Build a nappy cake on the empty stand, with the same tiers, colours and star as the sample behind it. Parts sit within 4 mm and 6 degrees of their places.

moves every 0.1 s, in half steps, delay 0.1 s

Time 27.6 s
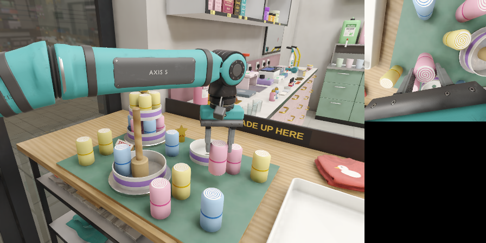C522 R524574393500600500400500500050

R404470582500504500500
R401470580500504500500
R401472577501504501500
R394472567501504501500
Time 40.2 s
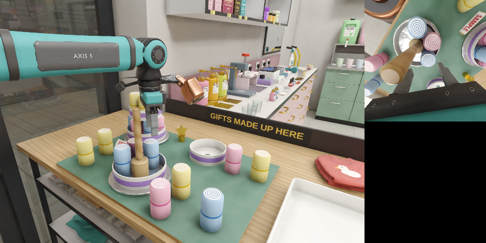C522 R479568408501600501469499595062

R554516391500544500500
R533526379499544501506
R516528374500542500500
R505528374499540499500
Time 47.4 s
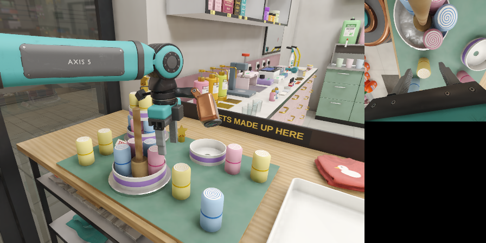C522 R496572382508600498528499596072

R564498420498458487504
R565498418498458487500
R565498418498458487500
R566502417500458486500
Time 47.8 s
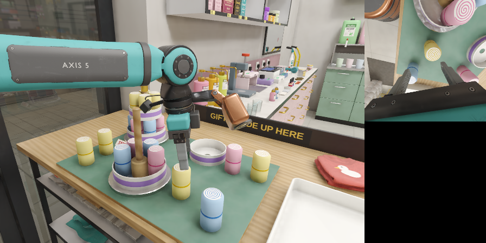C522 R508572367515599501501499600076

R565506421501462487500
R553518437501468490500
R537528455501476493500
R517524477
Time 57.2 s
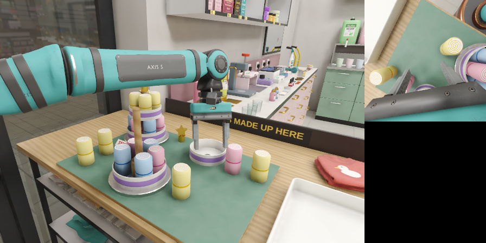C522 R527576395507595469402500479076

R583502566474466492500
R576502562477470492500
R566502552481476493500
R546500536487484493500
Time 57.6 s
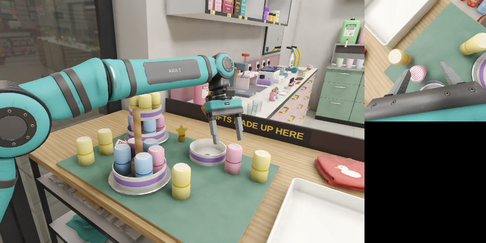C522 R541576407518589457408499460076

R526500519
R509496505497496497500
hold
hold
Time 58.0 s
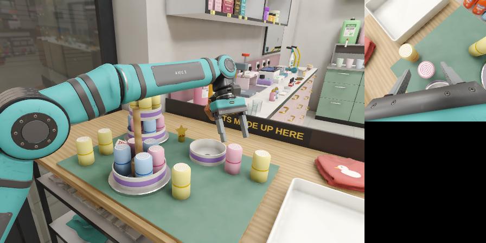C522 R545577410521587455410499457076

hold
R499516496
R499534496501502499500
R499546496
R500544497
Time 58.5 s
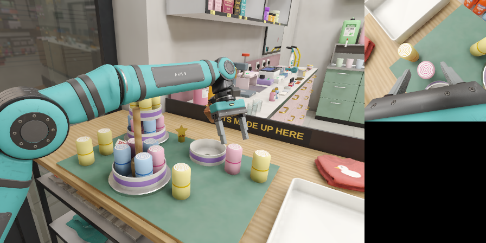C522 R545581409521587455410500457076

R499536499
R499526499
R499514499
hold
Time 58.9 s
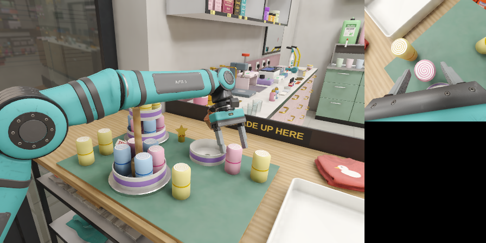C522 R545587409521587455410500457076

hold
R499498499500500500471
hold
hold
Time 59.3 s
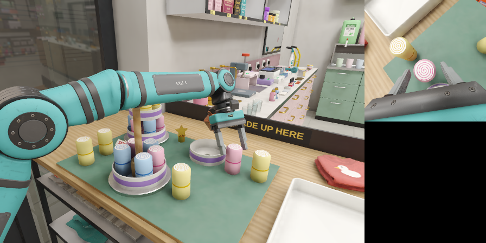C522 R545588409521587455410500457070

hold
R499492499
R499466499501500499496
R496432499501498499500
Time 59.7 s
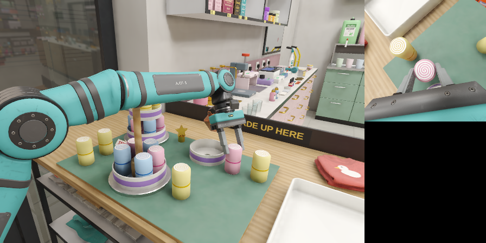C522 R545586409521587455410500457050

R481400493500494500500
R464386488500490500500
R440388481500486500500
R419398478500486500500
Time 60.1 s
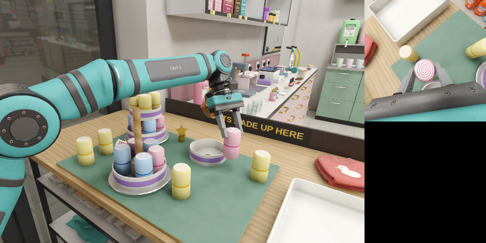C522 R540568408524587457412501452050

R403412474500486500500
R396422472500484500500
R393428470500484500500
R390430470500484500500
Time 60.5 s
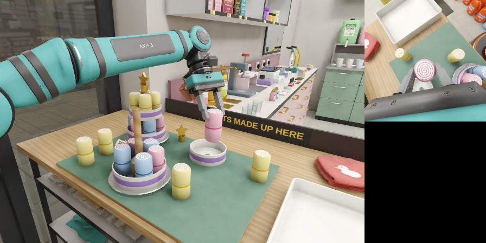C522 R524554404528587459417501444050

R389430471500484500500
R390428470501482501500
R390428470501482501500
R390430470501482501500
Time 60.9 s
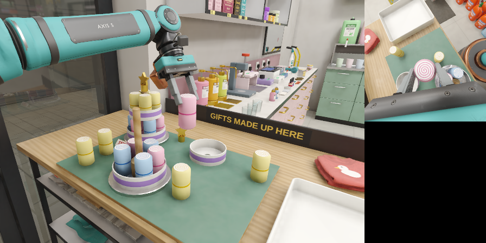C522 R501540398533587463425501434050

R390430470500484500500
R390430470499484501500
R390432470499484501500
R388440470501482501500
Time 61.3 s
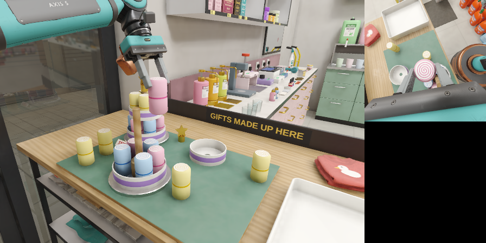C522 R483529394537587466431501427050

R390470470501484501500
R398506471500484500500
R432560482500484500500
R464600491500484500500
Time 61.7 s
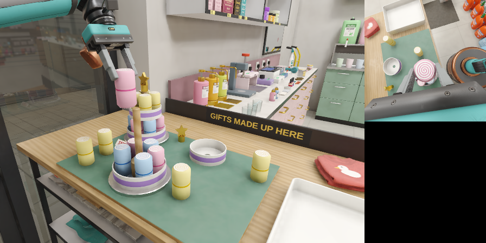C522 R463526389540586470440501420050

R491624497500486503500
R497626500500486503500
R499608499501488501500
R497586497503490500500
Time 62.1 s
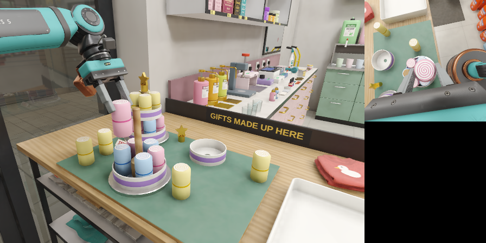C522 R461550388543587474448500414050

R499554499
R500528500
hold
R499500499
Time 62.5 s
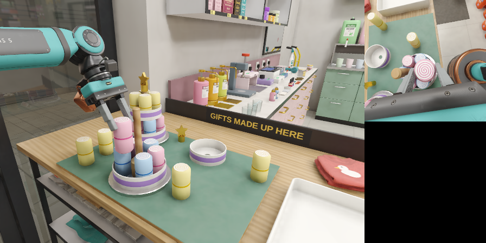C522 R461558389543587476450501413050

hold
hold
R500518497
R500540497
R500562497497500500500
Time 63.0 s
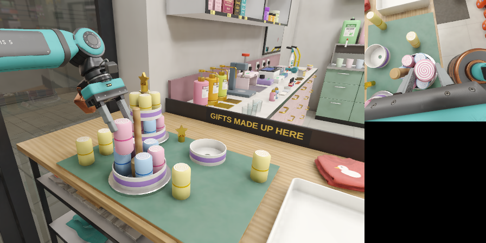C522 R461561389543587476450501413050

R499568499
R497572500
R497572500
R497566497
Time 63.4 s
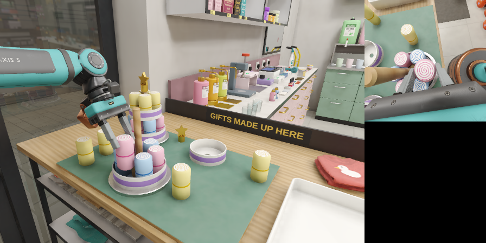C522 R461573389543586475450500413050

R499558499
R499544499
R499532499
hold
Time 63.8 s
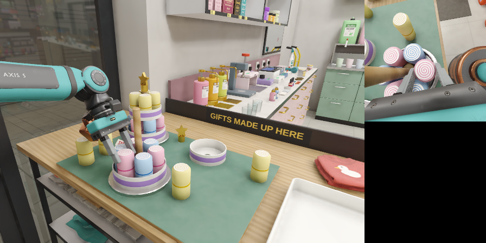C522 R461584389543587475450500413050

hold
hold
R500498497500500500510
R500498497500500500507
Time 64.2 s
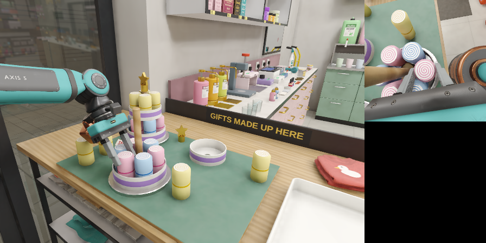C522 R461585389543587475450500413052

R499494499
R499468499
R499436499
R500400497
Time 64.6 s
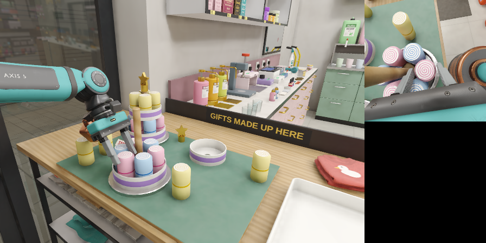C522 R461582389543587475450499413057

R500380497
R500370497
R500368497501500501500
R503368497504500507500
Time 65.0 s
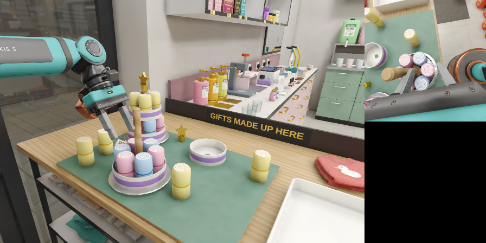C522 R461561389543587475451500413057

R513376498507502513497
R544420501513504521500
R578472506518506528491
R598524514520508534500
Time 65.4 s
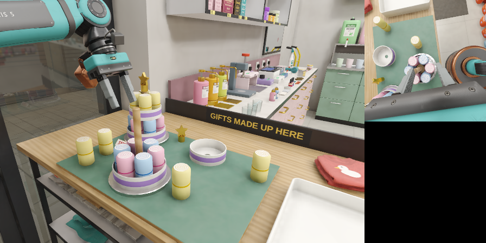C522 R468542389531593482449500414047

R599552524521508536494
R591566535523508536500
R583568546523508536494
R577566555525508535500
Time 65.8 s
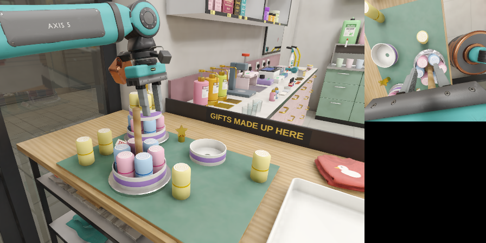C522 R486553395507600495445500417035

R575564564525506535495
R572564569526506536500
R571566571526506536500
R571568571528508535500
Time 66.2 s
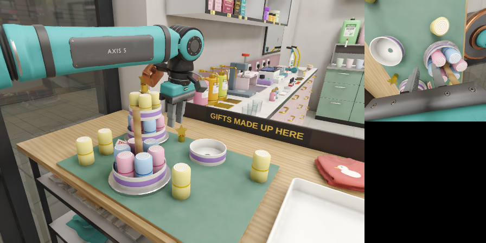C522 R500565408484598511441500419030

R569572569526508533500
R561578564525508532500
R551584554523506528500
R532576536520504522500
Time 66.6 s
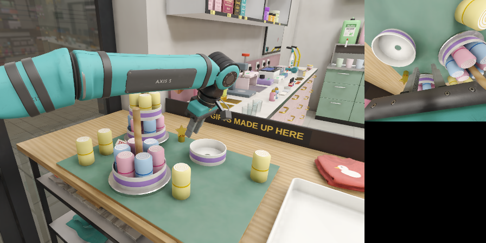C522 R512580420465590527437500422030

R516562518514504517500
R504538507
R500518503
hold
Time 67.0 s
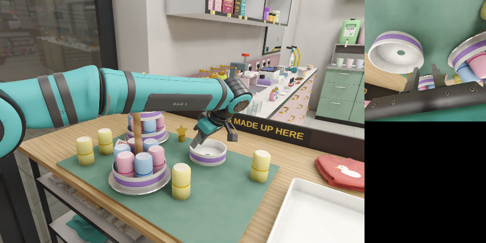C522 R514589423459585534436500423030

hold
hold
R499516499503500500500
R497536500
R497552500
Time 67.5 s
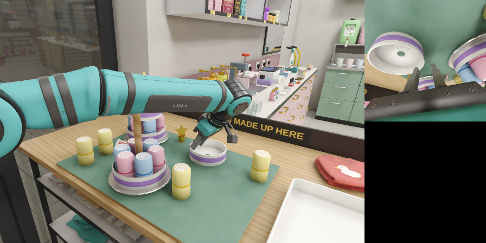C522 R514592423459585535436501423030

R497552500
R499542499
R499530499
R499514499
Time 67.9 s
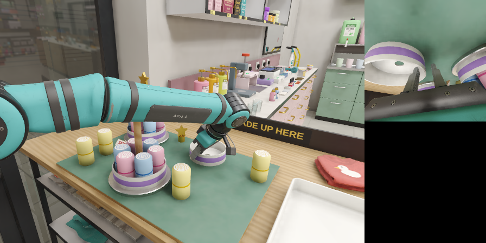C522 R514600423459584535436501423030

hold
hold
R499498499500500500470
hold
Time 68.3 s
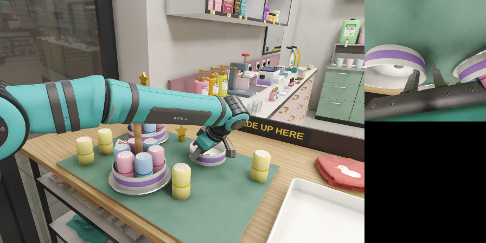C522 R514601423459585535436501423027

hold
hold
R500492500
R500466500
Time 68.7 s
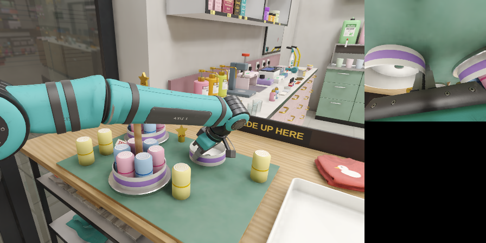C522 R514601423459584535436501423003

R499434499
R499398499
R499376499
R496366499
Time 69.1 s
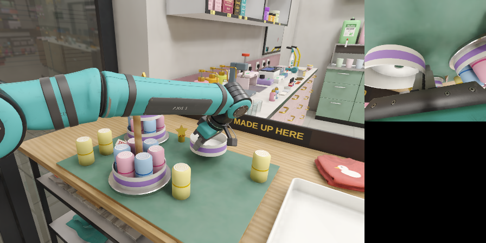C522 R514586423459585534436501423003

R489366495
R471372484
R451382470
R428398456
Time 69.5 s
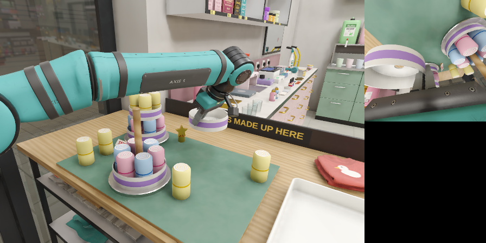C522 R511565421459585534436501423003

R413414447
R403428442
R398434438
R396440438
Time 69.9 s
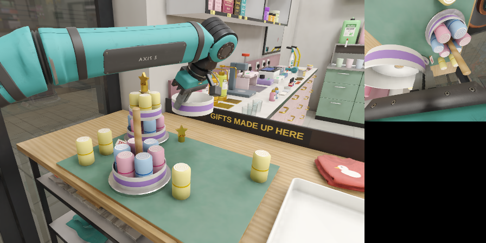C522 R493548411459584535436501423003

R397440437
R397440437
R397440437
R394450437
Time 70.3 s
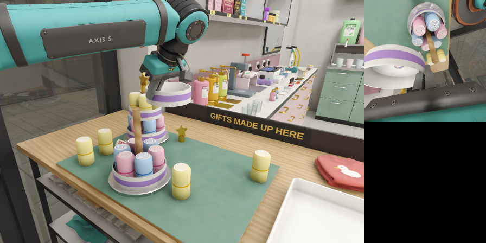C522 R476539401459585535436501423003

R396464438
R414496448
R440524464
R469532481
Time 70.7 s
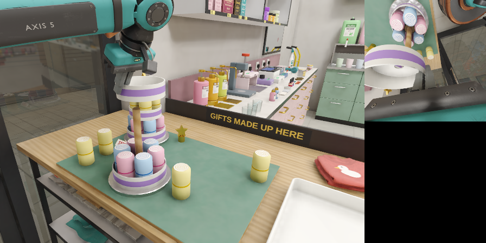C522 R459535390460585535436501423003

R489522492
R497508497
hold
hold
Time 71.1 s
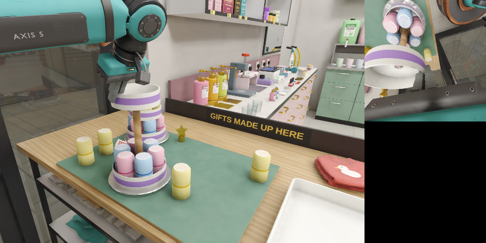C522 R457539389459584535436501423003

hold
R497520497
R497544497
R497564497
R499570499
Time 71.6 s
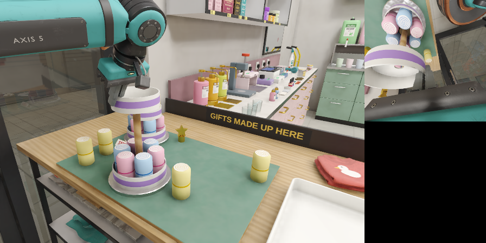C522 R456544389459584535436501423003

R499574499
R499574499
R499574499
R499572499
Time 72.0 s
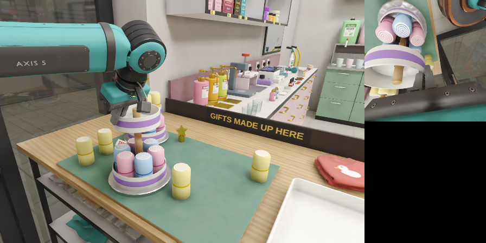C522 R456558389459584535436501423003

R499570499
R499564499
R499552499
R499536499
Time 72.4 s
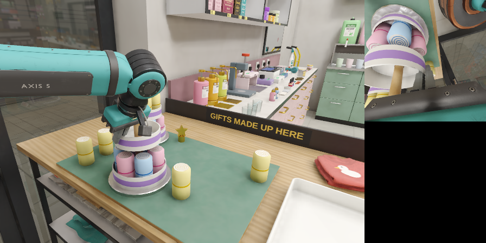C522 R456570389459584535436500423003

R499520499
hold
hold
hold
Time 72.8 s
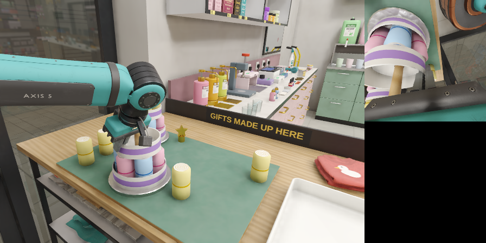C522 R456575389459585535436501423003

R499500499500500500512
hold
hold
hold
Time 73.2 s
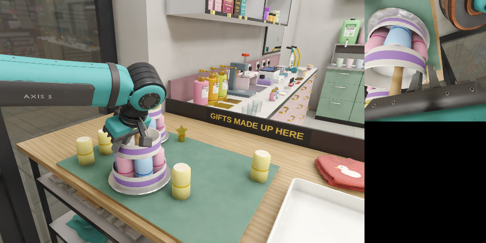C522 R456575389459584535436501423015

R499492499
R499466499
R497434500499500499500
R492402503496498496500
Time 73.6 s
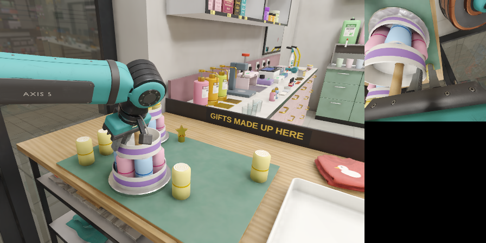C522 R456570389459585534436501423015

R480392512493496490510
R455424532488492483500
R426472554483490478529
R411520567480490472500
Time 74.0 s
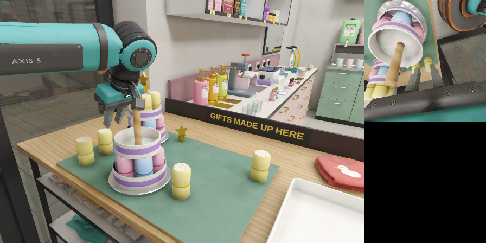C522 R449556394466590526439500420046

R409544568481490471529
R412556565481488471500
R412562565481488471505
R412562565481488471500
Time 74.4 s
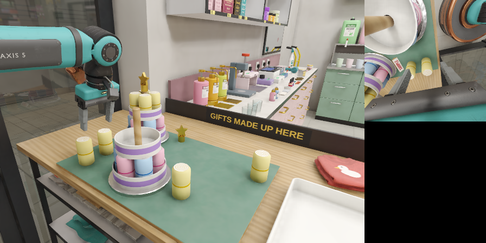C522 R433566407483598511445500416076

R415560562485490472500
R428550555488492478500
R441540544491494483500
R462524528496496490500
